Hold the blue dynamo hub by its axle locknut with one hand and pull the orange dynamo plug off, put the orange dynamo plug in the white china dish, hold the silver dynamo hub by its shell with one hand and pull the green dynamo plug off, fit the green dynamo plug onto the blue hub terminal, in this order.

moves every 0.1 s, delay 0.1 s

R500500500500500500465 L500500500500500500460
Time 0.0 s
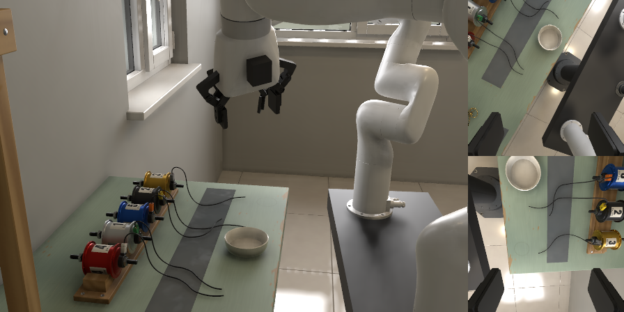C520 R501581549489599490401491514089e606524599 L505561462504595531591484538089e590525389

R495505496502496502500 L490508507500496500460
R488514491506490505500 L475519518501491499460
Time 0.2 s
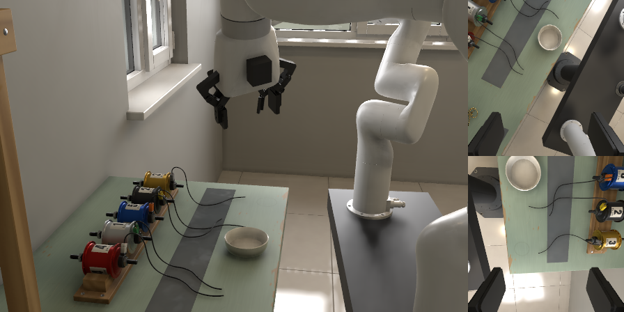C520 R501581549489599490401491514080e606524599 L505561463504595531591484538085e590525389

R483522486509484507500 L463531527501488498461
R482523485510483509500 L459532529502486498500
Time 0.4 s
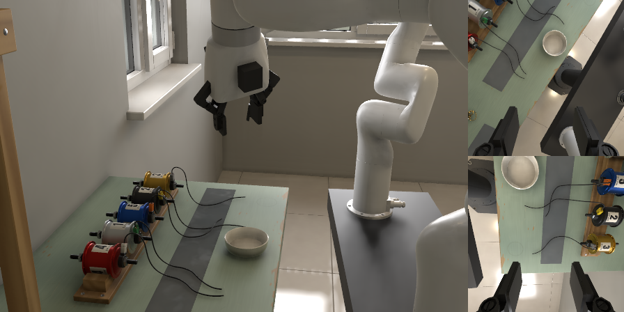C520 R498585547486599494401487505054e604524597 L499565467503595531588483544051e588524392

R482522484509483509500 L459531530503485499500
R482523484509483509500 L459531530503485498500
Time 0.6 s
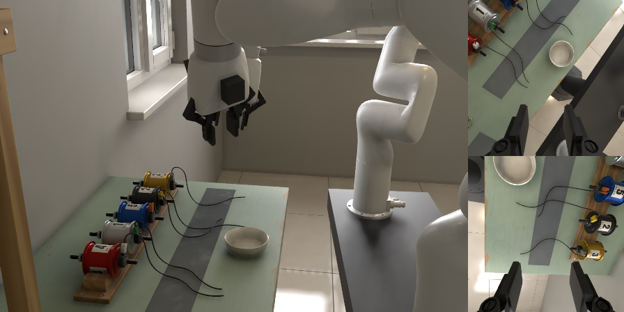C520 R494589544481598498402481492054e602523595 L491572473501594533583481552040e584522398

R481522484509483509500 L458532530502485499500
R481522484509483509500 L458532530502486499500
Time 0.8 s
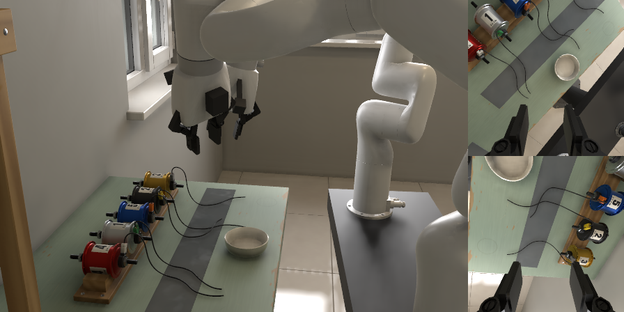C520 R491594541475597502405476480054e599522593 L482578479499594534577479560040e579521405

R482522484509483509500 L459532529502486499500
R482522484509483509500 L459531528503485499500
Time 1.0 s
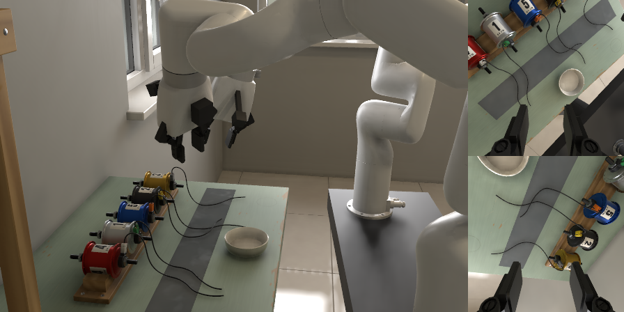C520 R487598538470595505409473467054e596521589 L474584485497594535571477567040e573521413

R481522484509483510500 L459531530503485499500
R481523484509483509500 L459531530503485499500
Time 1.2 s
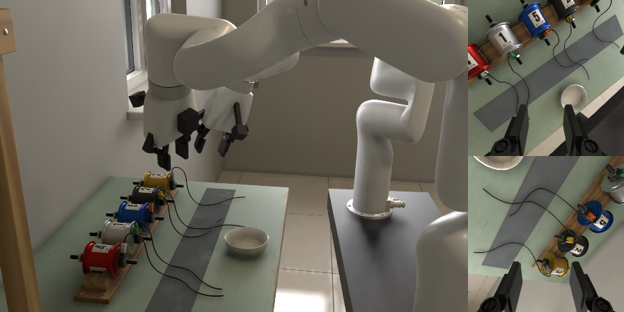C520 R483602535464593507416470455054e594521586 L466590490495593536563475573040e567522421

R481522484509483509500 L458532530502485499500
R481521484509483509500 L458532530502485499500
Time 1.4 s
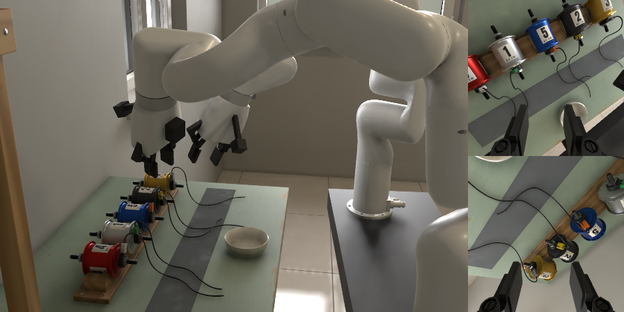C520 R480607532457590508423469444054e591520583 L458596496493593536556474579040e561524429

R482522484509483510500 L458532530502486499500
R481522484509483510500 L459531531503486499500e470530536
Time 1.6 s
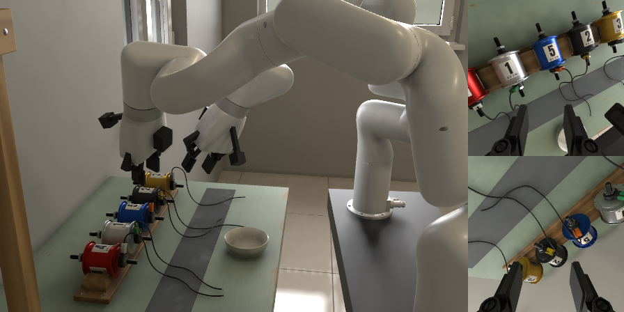C520 R476611528451587508432468433054e587521578 L450603502490593536547472584040e554529437

R481523484509483509500 L459532531502486499500
R480522484509483509500 L459532531502485499500
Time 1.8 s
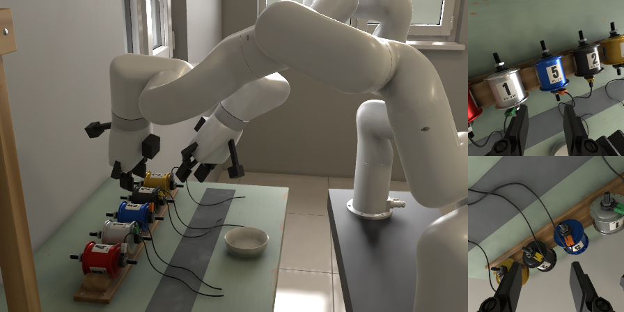C520 R472615525445583508443469424054e583521574 L442609508488592536538471588040e548534444

R481520487509483509500 L461532528502485499500
R480517491509483509500 L465533525503486499500
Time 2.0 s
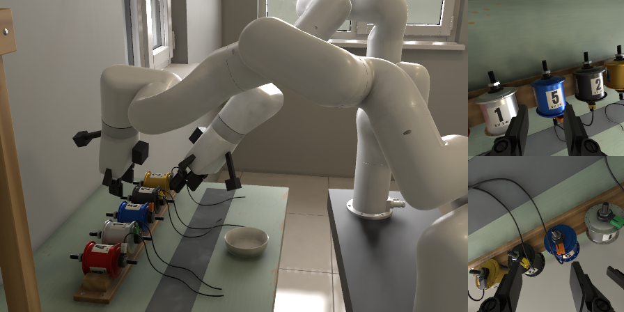C520 R468620522439579506454471416054e579522570 L434615514485592536529470591040e542542450

R480515497509484509500 L474529519503488500500
R481513500509484509500 L484522513502491500500
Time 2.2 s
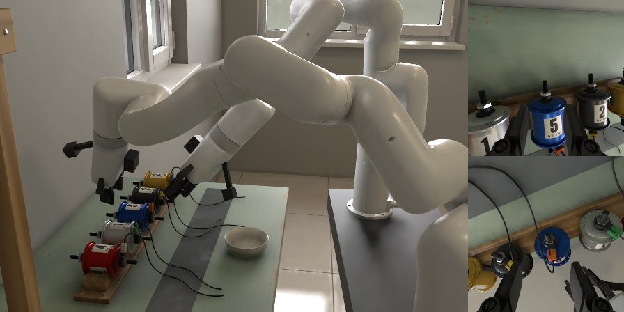C520 R464623521434575504466474410054e575524566 L427622518483592535520468593040e536550454

R484510502508486507500 L493512506501494500500
R488506501506489505500 L497504503
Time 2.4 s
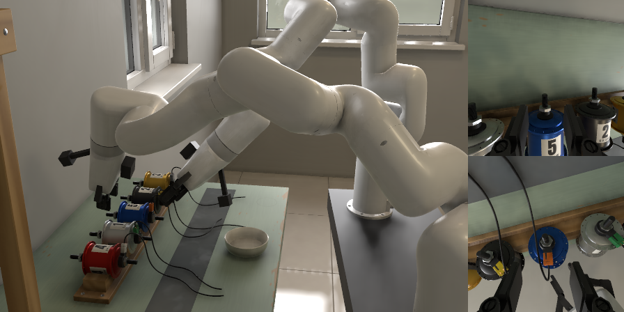C520 R461626521429571501477478405054e571525563 L425626520482592535515467593040e533555456

R492504501504494503500
R497502500
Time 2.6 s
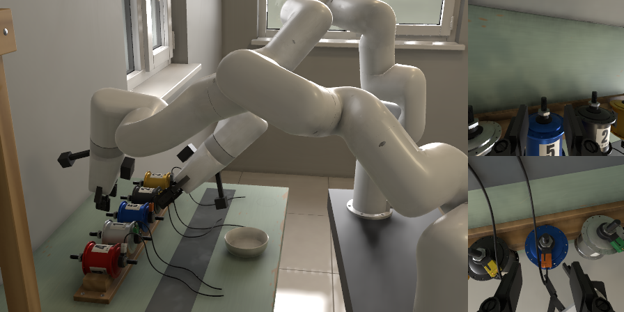C520 R459627521427569498484481403054e569526561 L424627520481592535513467593040e532556456

hold
hold
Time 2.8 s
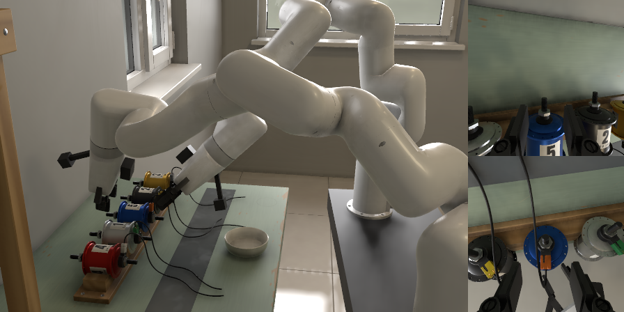C520 R458627521427568498485482403054e568527560 L424627520481592535513467593040e532556457

hold
R493508500500499500500 L502511502501500502500
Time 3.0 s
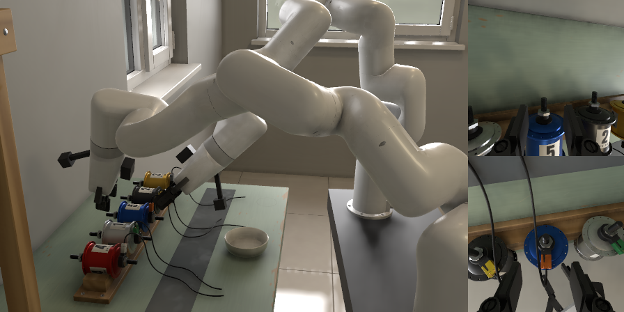C520 R458627521427568499485482403054e568527560 L424627520481592535514467593040e532556457

R487514500501499500500 L503521505502499504500
R486515500 L505527507
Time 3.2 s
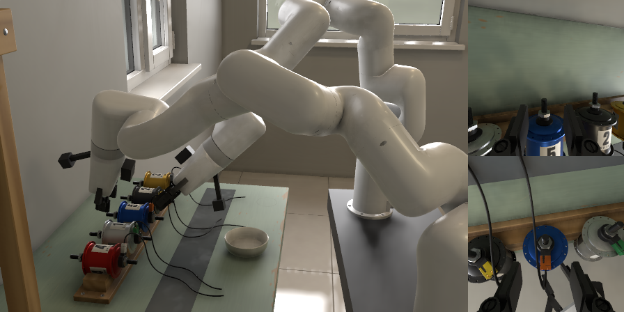C520 R456629521427568498486482403054e567527560 L425629521479591536514466593040e533556457

R491507499 L503521506501498503500
L501512504
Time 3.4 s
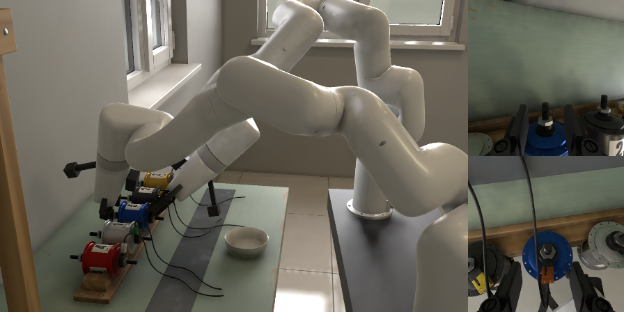C520 R454631521427568499486483403054e564530557 L426634522478590537514466593040e533557458

L501511502
hold
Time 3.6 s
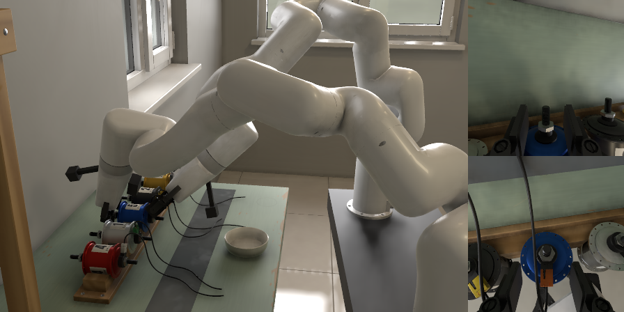C520 R453632521427568499486483402054e563530557 L426637523476590537513466593040e534557459

hold
L500499500
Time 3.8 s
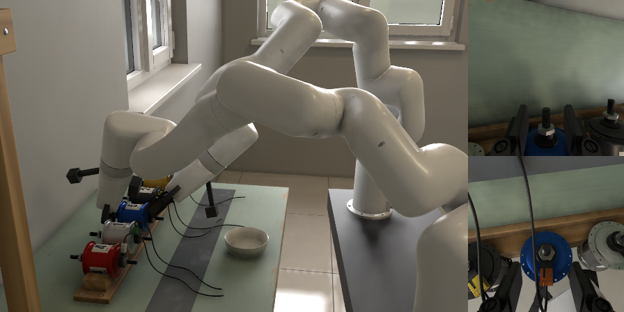C520 R453632521427568499486483402054e563530557 L426637523476590537513466593040e534558459

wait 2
R500500500500500500460 L500500500500500500460
R500500500500500500460 L500500500
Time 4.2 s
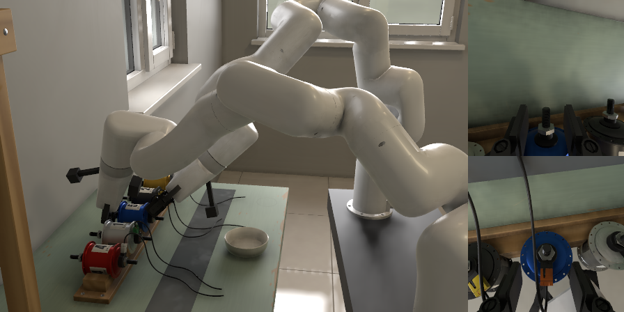C520 R453632521427568499486483402054e563530557 L426637523476590537513466593040e534558459

R500500500500500500460
R500500500500500500460
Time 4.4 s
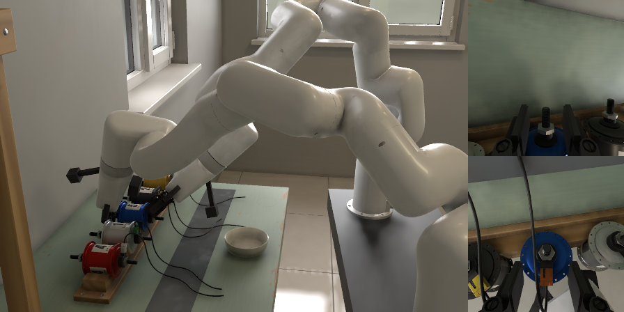C520 R453632521427568499486483402044e563530557 L426637523476590537513466593032e534558459

R500500500500500500473
hold
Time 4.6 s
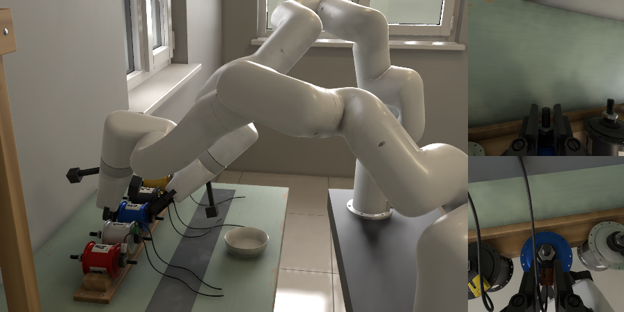C520 R453632521427568498486483402013e563530557 L426637523476590537513466593017e534558459

hold
hold
R500501501497500500500 L500501500498498507500
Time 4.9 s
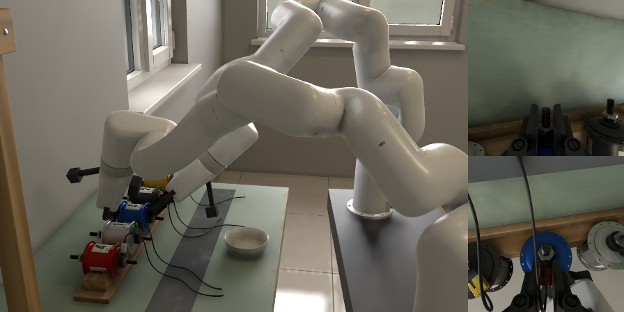C520 R453632521427568498486483402013e563530557 L426637523476590537513466593016e534558459

R500500502494500501500e499501499 L500502500496496513500
R501499502495500501500 L501503499496497512500
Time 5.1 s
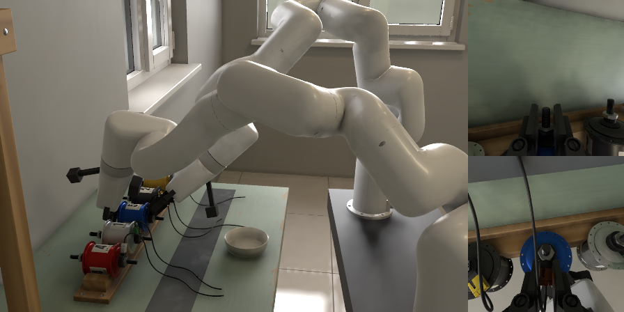C520 R453632521427568498486482403013e563530557 L426637523473589536513467593017e535557460

R500498501 L500504499
R500496501
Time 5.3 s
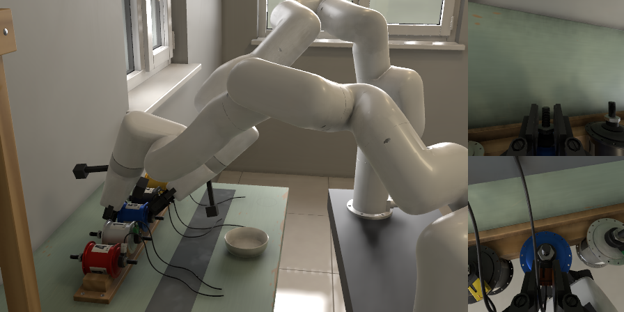C520 R453632521426567494487477404013e562530557 L426637523464587533514471595017e538555462

R500494502
R500492502
